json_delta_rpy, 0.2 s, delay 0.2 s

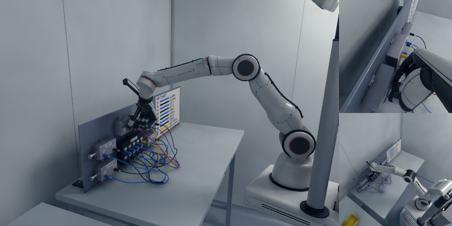R 762 248 1050, 30 40 -86, 29 -90 -32, 0, tips 24 52 154, 26 78 157, 9 64 89, -14 61 80, -31 59 72. Base. Camera -175 1068 1471, 62 -74 -26, -76 -64 1

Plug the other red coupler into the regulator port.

{"arm": {"position": {"x": -2.0, "y": -0.3, "z": -0.2}, "thumb": {"thumb_x": -1.0, "thumb_y": -3.3, "thumb_z": 1.2}, "index": {"index_x": 0.2, "index_y": 2.0, "index_z": 1.0}}}
